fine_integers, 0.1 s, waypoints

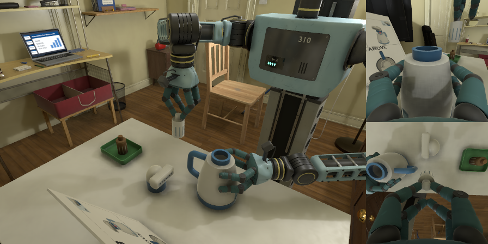R 495 -126 225, 1 -1 -100, 21 -98 1, 12, tips 18 -16 131, 19 13 130, -19 6 128, -19 -6 128. L 493 27 101, 71 -71 0, -71 -71 0, 69, tips 18 42 131, 19 -43 131, -19 -56 131, -19 56 131. Base. Camera 882 264 522, -61 -60 -52, -71 71 1
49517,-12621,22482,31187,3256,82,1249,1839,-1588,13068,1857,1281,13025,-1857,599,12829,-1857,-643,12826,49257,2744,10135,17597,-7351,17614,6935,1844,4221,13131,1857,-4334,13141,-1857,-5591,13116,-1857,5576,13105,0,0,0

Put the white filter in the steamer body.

48934,-6105,24128,31217,3257,109,0,1839,-964,12847,1857,381,12726,-1857,299,12729,-1857,-343,12726,49441,2709,10140,17609,-7340,17615,5501,1850,1520,12779,1657,-138,12240,-2057,-1697,13014,-2057,1975,13005,-12,-14,-7
